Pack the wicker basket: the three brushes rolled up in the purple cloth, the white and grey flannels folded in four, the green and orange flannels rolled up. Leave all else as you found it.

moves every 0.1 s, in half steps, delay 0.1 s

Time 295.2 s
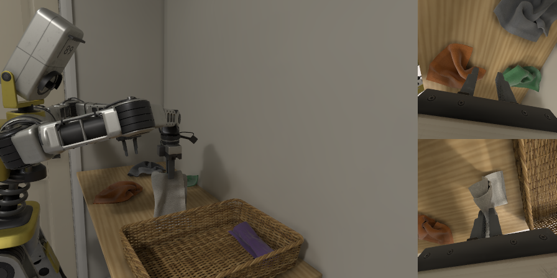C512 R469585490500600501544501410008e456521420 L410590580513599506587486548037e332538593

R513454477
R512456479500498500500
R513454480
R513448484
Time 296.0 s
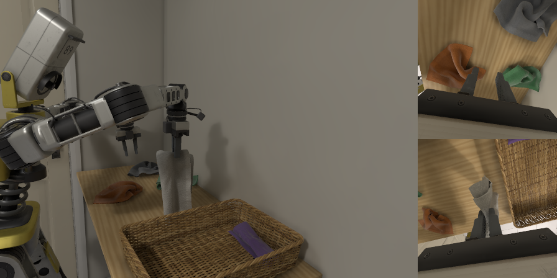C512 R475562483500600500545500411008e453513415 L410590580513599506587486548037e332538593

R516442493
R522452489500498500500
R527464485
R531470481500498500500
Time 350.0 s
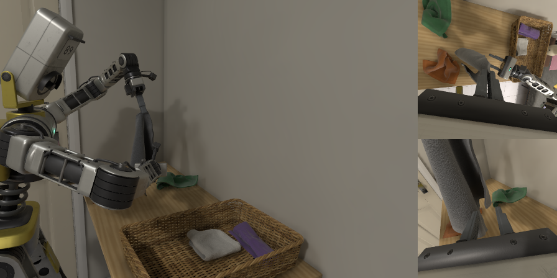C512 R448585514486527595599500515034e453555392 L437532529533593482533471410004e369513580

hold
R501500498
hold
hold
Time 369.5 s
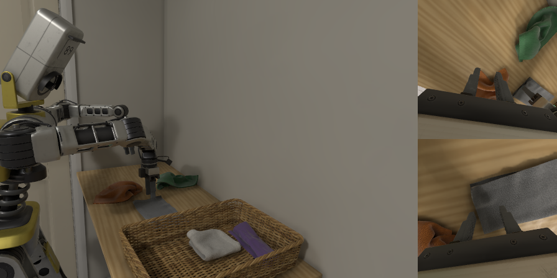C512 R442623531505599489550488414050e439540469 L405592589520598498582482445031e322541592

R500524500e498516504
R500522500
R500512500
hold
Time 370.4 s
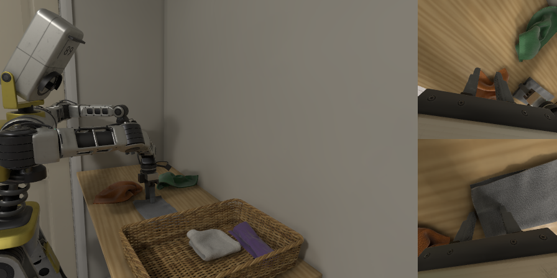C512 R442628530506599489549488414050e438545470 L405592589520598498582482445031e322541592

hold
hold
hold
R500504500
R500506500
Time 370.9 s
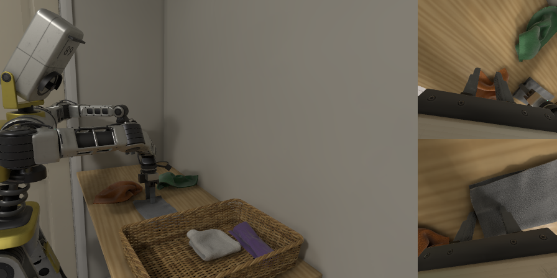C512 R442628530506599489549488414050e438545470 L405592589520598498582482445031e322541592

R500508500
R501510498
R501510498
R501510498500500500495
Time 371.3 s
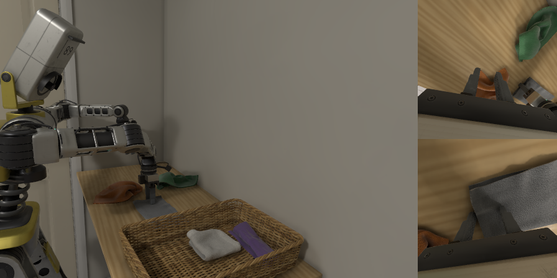C512 R442629530506599490549488414050e438546470 L405592589520598498582482445031e322541592

R502508496
R503508495496500498489
R505506491 L500500500
R506506489495500497483
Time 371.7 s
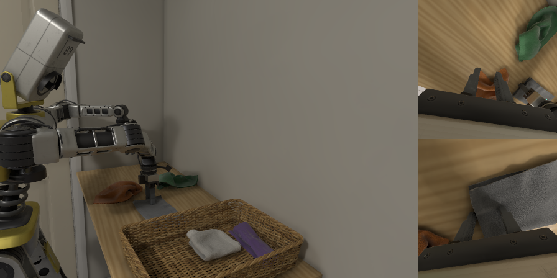C512 R442629530506599490549488414050e438545470 L405592589520598498582482445031e322541592

R507506488493500496500
R505504491493500496490
R505504491493500496500
R504506493493498496493
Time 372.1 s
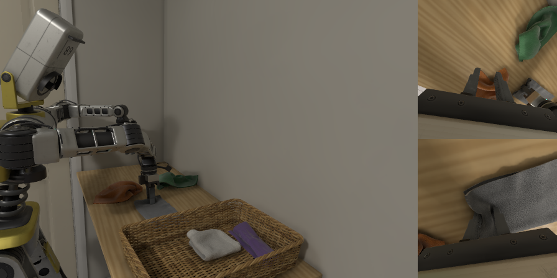C512 R443629529508599486549484414026e438545470 L405592589520598498582482445031e322541592

R505506491493498496500
R505506491493500496494
R506506489493500496500
R505506491493500496492
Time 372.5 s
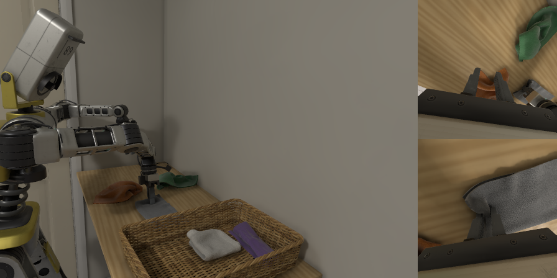C512 R444629527511598481549479415016e437546472 L405592589520598498582482445031e322541592

R505506491491500495492
R505508491493500496495
R504506493495500497495
R503506495498500499495
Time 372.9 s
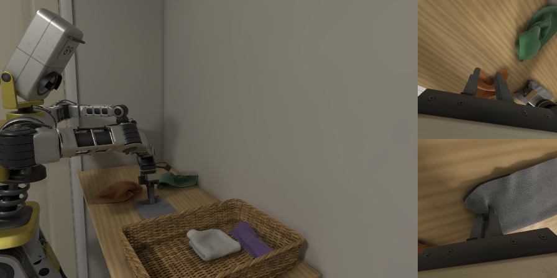C512 R445629526513596477548473416010e435546473 L405592589520598498582482445031e322541592

R502506496500500500495
hold
hold
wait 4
R504488493504500502500e518492485
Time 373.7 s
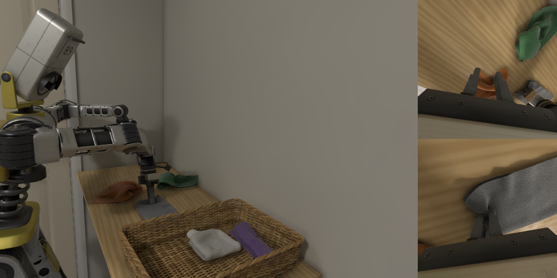C512 R445629526514596477548473417009e435546473 L405592589520598498582482445031e322541592

R507474488507502504500e534488468
R510466485511502506500
R510460482511500506500
R514456475510500508500
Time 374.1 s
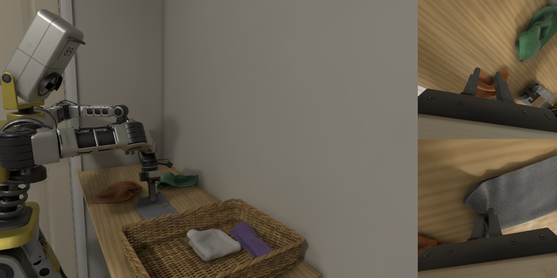C512 R446623523511598482548479415008e441543467 L405592589520598498582482445031e322542592

R518456467508500507500
R521454461511500506500
R520454459511500506500
R520454459511502506500
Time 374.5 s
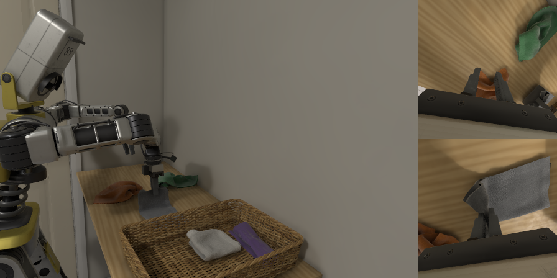C512 R450613516506599490549488414008e449535456 L405592589520598498582482445031e322542592

R520456459510500508500
R519458462508500507500
R518460464
R519460465502500501500
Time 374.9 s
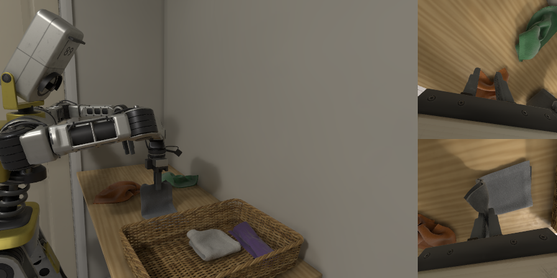C512 R455603507502600496549496413008e454529442 L405592589520598498582482445031e322542592

R518460464504500502500
R518460464
R518460464504500502500
R517460466
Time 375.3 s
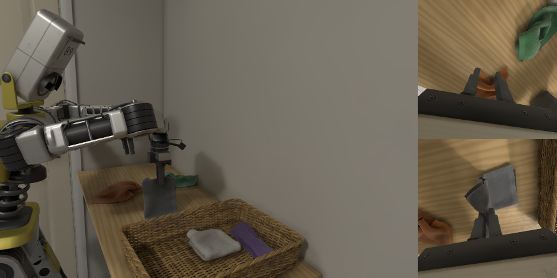C512 R459594500501600498549498413008e455524431 L405592589520598498582482445031e322542592

R517460466504500502500
R514452467
R512444466
R511440467
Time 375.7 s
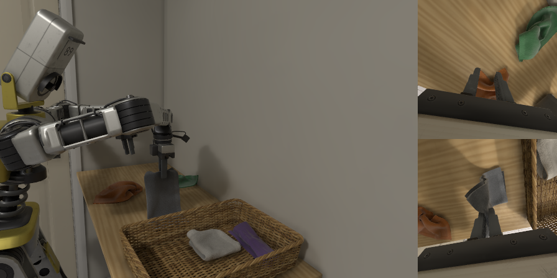C512 R462584492500600500549500413008e455520422 L405592589520598498582482445031e322542592

R509438466
R509440466
R508440468e488472473
R506442473501500498500
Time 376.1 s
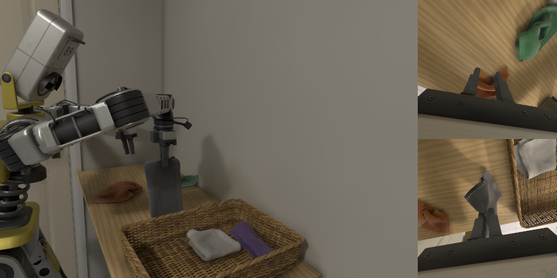C512 R464571485500600500549500413008e454516414 L405592589520598498582482445031e322542592

R501446478503500495500
R498448478503500495500e482470474
R498446478503500495500
R498446478504500493500
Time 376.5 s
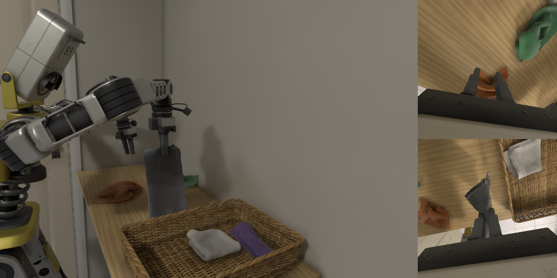C512 R464559479504600502549499413008e450509408 L405592589520598498582482445031e322541592

R497448476504500493500
R502456460503500495500
R504462447503500495500
R506466439504500493500
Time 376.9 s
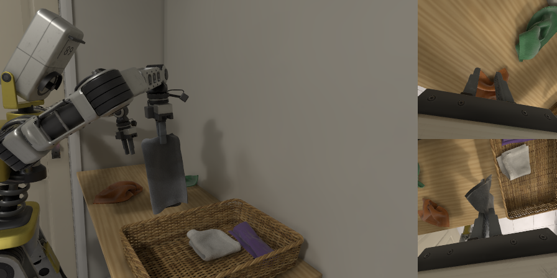C512 R464548472509600504549499413008e447506401 L405592589520598498582482445031e322541592

R506470439503500495500
R507484442
R508500445499500502500
R509508446
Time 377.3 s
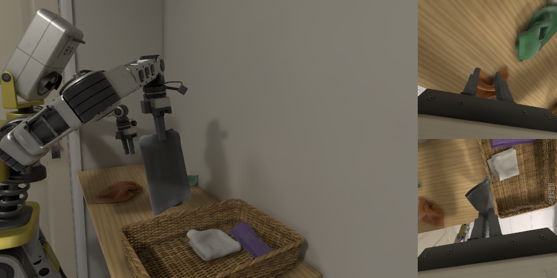C512 R466544459512599506549499413008e443507389 L405592589520598498582482445031e322541592

R509508446498500504500e485514460
R509506446
R510510448498500504500
R508524461496500507500
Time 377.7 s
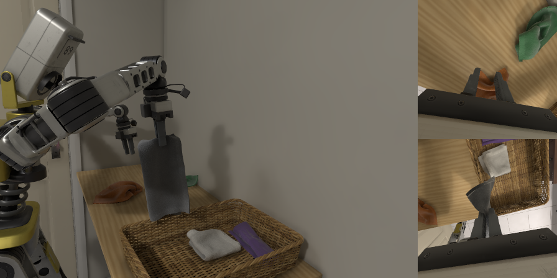C512 R468545447510599505549499413008e440511380 L405592589520598498582482445031e322541592

R505538475494500511500
R502546483493500512500
R502546485493500512500
R501544489
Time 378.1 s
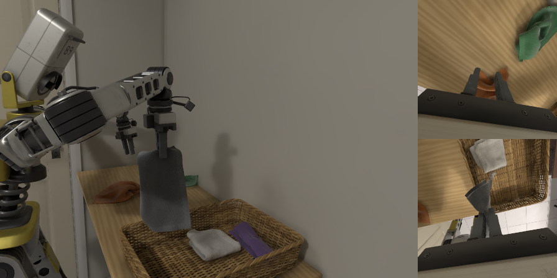C512 R469554442502600500550499413008e440516377 L405592589520598498582482445031e322541592

R500542496
R500540500
R500538500502500501500
R500524500
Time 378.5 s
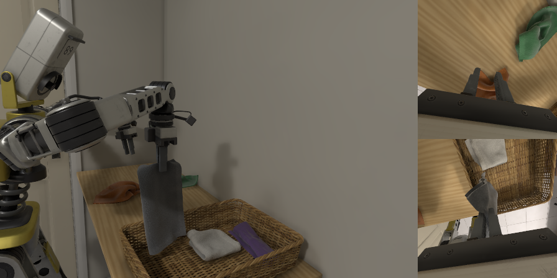C512 R469563441500600499549499413008e441520376 L405592589520598498582482445031e322541592

hold
hold
hold
hold
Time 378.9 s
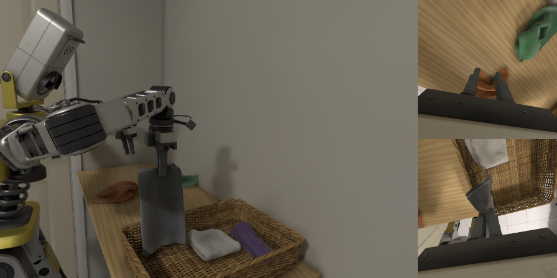C512 R469565441500600500550500413008e441521375 L405592589520598498582482445031e322541592

hold
hold
hold
hold
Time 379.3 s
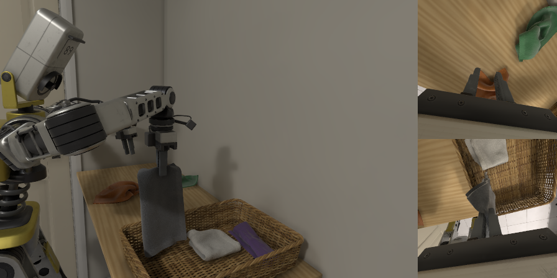C512 R469565441500600500549500413008e441521375 L405592589520598498582482445031e322541592

hold
hold
hold
hold
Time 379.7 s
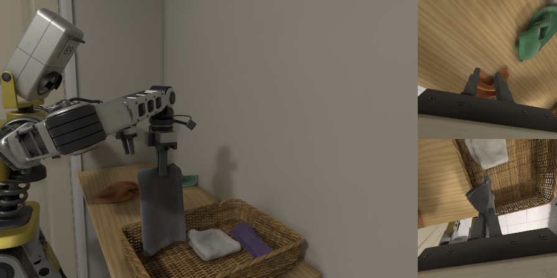C512 R469565441500600500549500413008e441521375 L405592589520598498582482445031e322541592

hold
hold
hold
hold
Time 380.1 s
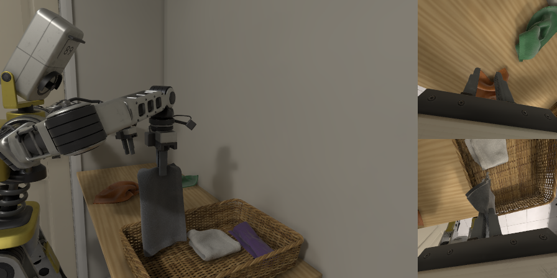C512 R469565441500600500550500413008e441521375 L405592589520598498582482445031e322541592

hold
hold
hold
hold
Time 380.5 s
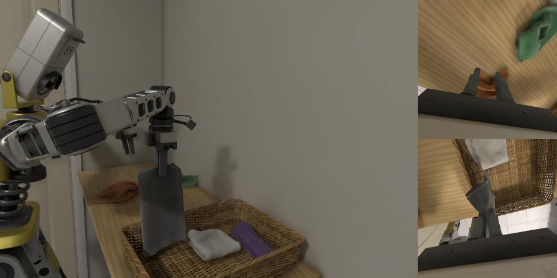C512 R469565441500600500550500413008e441521375 L405592589520598498582482445031e322541592

hold
hold
hold
R492508510
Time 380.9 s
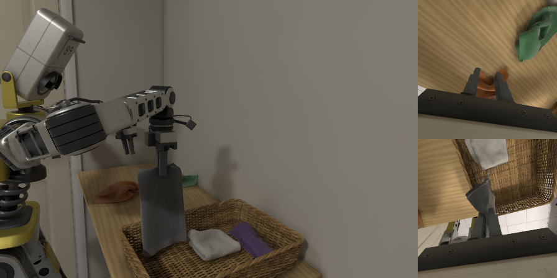C512 R469565441500600500550500413008e441521375 L405592589520598498582482445031e322541592

R486514517
R482516520
R483518518e502494508
R493528505
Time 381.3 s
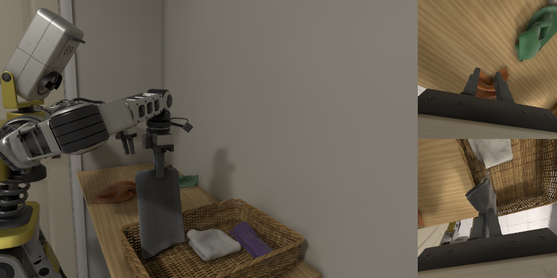C512 R466568444500600500550500413008e442521376 L405592589520598498582482445031e322541592

R506534489502500501500
R514532478
R515526476
R515522476
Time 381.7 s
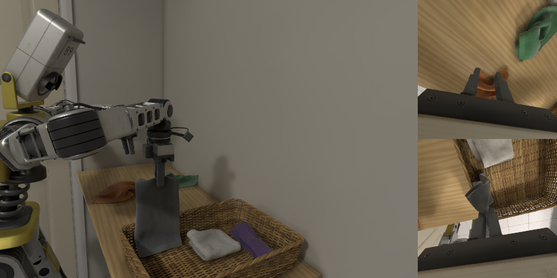C512 R467574441500600500549500413008e442523375 L405592589520598498582482445031e322541592

R515520476
R516520475
R516522475
R517524473502500501500
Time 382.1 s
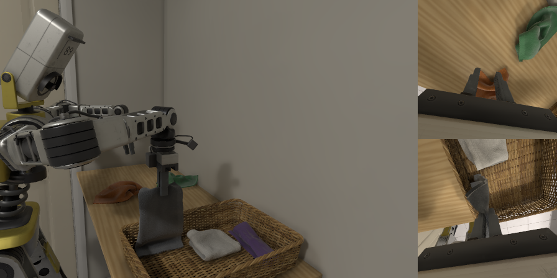C512 R471579436500600500549500413008e440527371 L405592589520598498582482445031e322541592

R518526471504500502500
R518526471505500503500
R518526471505500503500
R516528470505500503500
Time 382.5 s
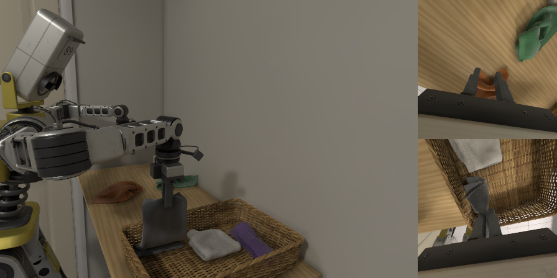C512 R475585430498600503549503413008e438530368 L405592589520598498582482445031e322541592

R516528470505500503500
R518526471505500503500
R518526471505500503500
R517526473505500503500
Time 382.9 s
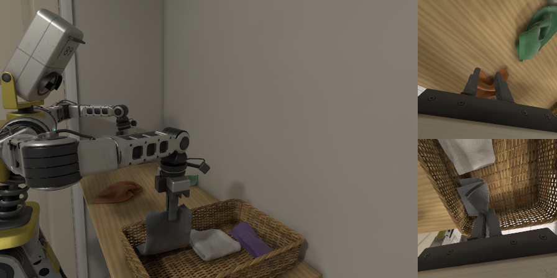C512 R479591424496600507549508413008e435534365 L405592589520598498582482445031e322541592

R515526472
R515524472504500502500
R514526474
R514526474504502502500
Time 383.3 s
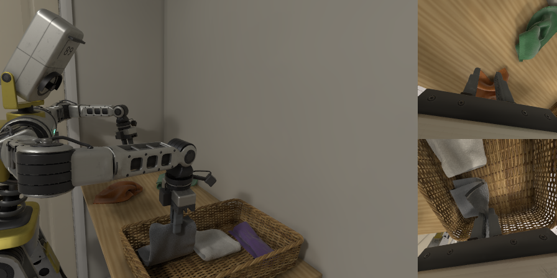C512 R482596417494599509549511414007e434536363 L405592589520598498582482445031e322541592

R515526472
R515526472504500502500
R515526472
R516526470e498500499
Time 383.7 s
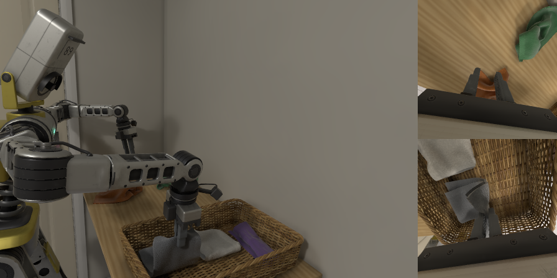C512 R485602411493599511549513414007e433538362 L405592589520598498582482445031e322541592

R517528468503500499500e500498500
R517530468
R516530470500500500500
R511518481
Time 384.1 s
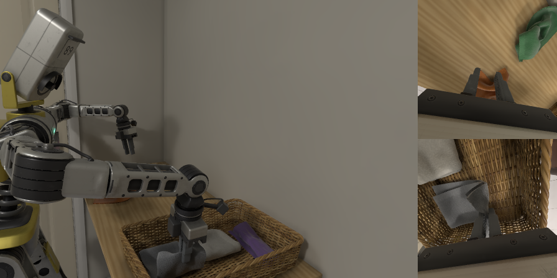C512 R489609405493599512549514414007e432539362 L405592589520598498582482445031e322541592

hold
hold
hold
hold
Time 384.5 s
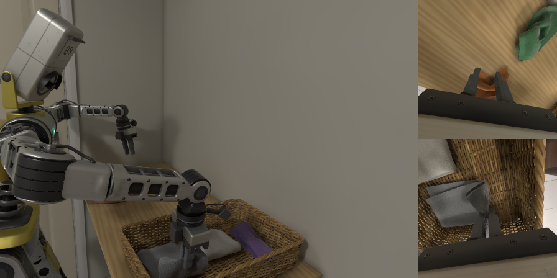C512 R490610403493599512549514414007e433539362 L405592589520598498582482445031e322541592

hold
R492494514498500499500
R485488528496500498500
R482486533495500497500
R482488533495500497500
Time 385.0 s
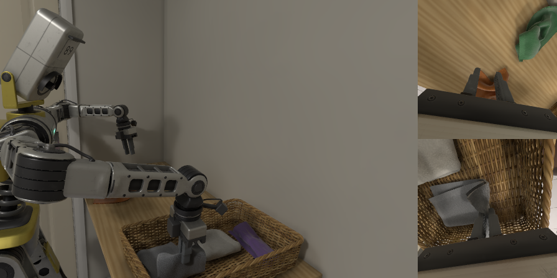C512 R488608407494599510549511413007e433539362 L405592589520598498582482445031e322541592

R483486532493500496500
R483488532493498496500
R482496533495498497500
R481504531496500498500
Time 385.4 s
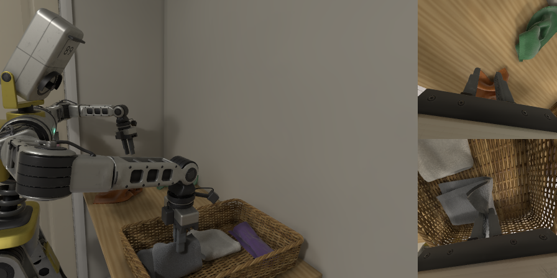C512 R484606414497600505550505413007e434538363 L405592589520598498582482445031e322541592

R481508531496500498500
R481508531496500498500
R480506532496500498500
R481508531496500498500
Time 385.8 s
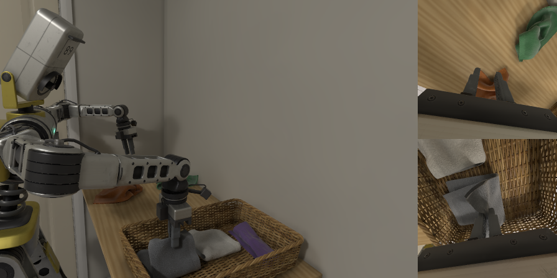C512 R480607421499600502550502413007e436537365 L405592589520598498582482445031e322541592

R483514527
R483518527
R484520525498498499500
R484522525e515496518
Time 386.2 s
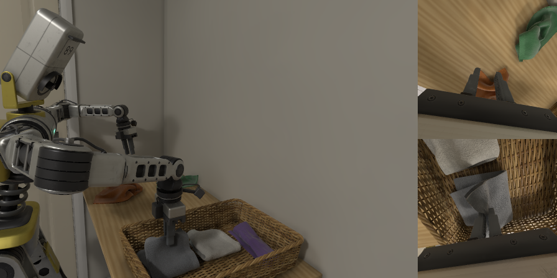C512 R476610427499600501550501413007e438537367 L405592589520598498582482445031e322541592

R484522525500498500500e513494514
R486520526
R485528524
R487534520
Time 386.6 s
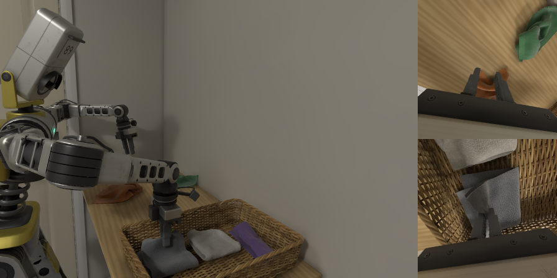C512 R472615432500600500551500414007e442536371 L405592589520598498582482445031e322541592

R494532511
R499528502
R501518498
hold
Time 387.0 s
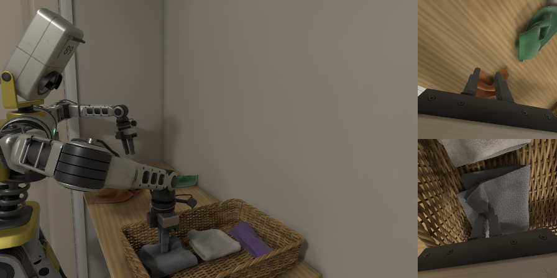C512 R471622434499600500551501414007e444538374 L405592589520598498582482445031e322541592

hold
R503502499
R506506501
R508508502
R508506502500500500510
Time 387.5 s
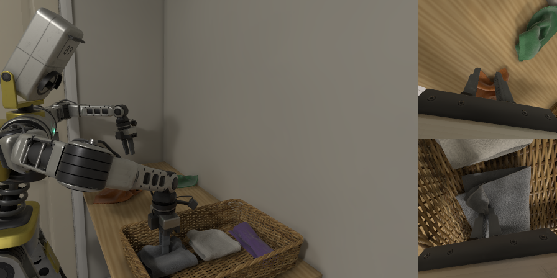C512 R472623435500600500551501414007e444539374 L405592589520598498582482445031e322541592

R504504502500500500507
R501502503500500500505
R497500505
R496500507502500501510
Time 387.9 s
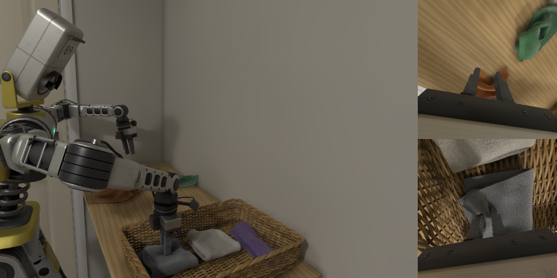C512 R473624435499600501551501414021e445539375 L405592589520598498582482445031e322541592

R496500507504500502500
R497500505505500503507
R497500505
R497500505504500502506
